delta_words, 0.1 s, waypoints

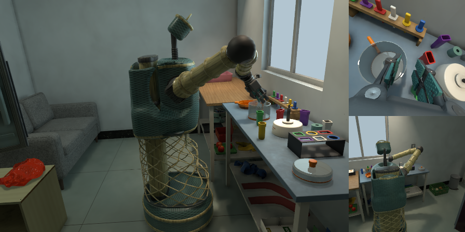R 536 394 1476, 59 80 9, 15 0 -99, 38. Base. Camera 547, -2 31 95, 100 6 0

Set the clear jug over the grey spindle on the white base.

R right 14 down 12 away 2 close 4 B500500500
